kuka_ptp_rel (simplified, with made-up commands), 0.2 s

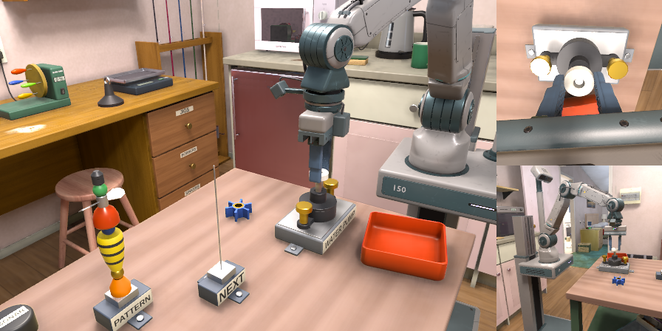R joints 3 25 -18 91 8 65 63, 565 -141 1081, 1 0 -100, -100 -8 -1, 34. Torso joints 538. Base. Camera 1187 113 1395, -76 -50 -41, -54 84 -3

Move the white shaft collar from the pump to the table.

PTP_REL {A1 0.41, A2 -0.50, A3 -1.52, A4 -3.42, A5 0.28, A6 4.22, A7 4.13}
GRIP(23.9)
